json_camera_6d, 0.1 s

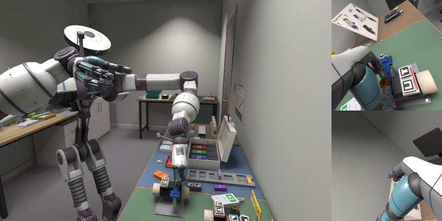R -137 -103 596, 97 21 -11, -18 34 -92, 119, tips 21 -14 152, 30 130 154, 6 130 155. L 54 324 943, 1 97 23, -9 -23 97, 9, tips 25 -36 133, 26 -76 135, 9 -54 80. Base. Camera 626, 0 -97 -22
{"right": {"position": [-0.137, -0.103, 0.596], "rotation": [0.157, -0.916, -0.369, -0.179, 0.341, -0.923], "gripper": 0.119, "thumb": [0.021, -0.014, 0.152], "index": [0.030, 0.130, 0.154], "middle": [0.006, 0.130, 0.155]}, "left": {"position": [0.054, 0.324, 0.943], "rotation": [-0.996, 0.031, -0.083, -0.088, -0.228, 0.970], "gripper": 0.009, "thumb": [0.025, -0.036, 0.133], "index": [0.026, -0.076, 0.135], "middle": [0.009, -0.054, 0.080]}, "base": [0.000, 0.000, 0.000]}

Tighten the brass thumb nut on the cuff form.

{"right": {"position": [-0.136, -0.104, 0.596], "rotation": [0.156, -0.916, -0.368, -0.179, 0.340, -0.923], "gripper": 0.119, "thumb": [0.021, -0.014, 0.152], "index": [0.030, 0.130, 0.154], "middle": [0.006, 0.130, 0.155]}, "left": {"position": [0.054, 0.323, 0.941], "rotation": [-0.992, -0.030, 0.123, 0.126, -0.222, 0.967], "gripper": 0.000, "thumb": [0.025, -0.043, 0.131], "index": [0.027, -0.068, 0.131], "middle": [0.009, -0.055, 0.079]}, "base": [0.000, 0.000, 0.000]}
